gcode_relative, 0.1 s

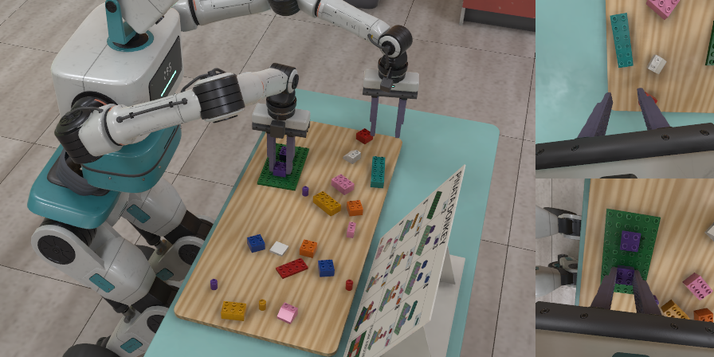R 396 59 40, 0 0 -100, 100 -1 0, 30. L 627 216 75, 0 0 -100, -99 -10 0, 49. Base. Camera 733 -1436 1348, -18 73 -66, 97 24 0

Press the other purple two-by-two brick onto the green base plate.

T1 G91 G1 X-0.5 Y-1.3 Z-2.8 A0.0 B0.0 C0.0 S20.7
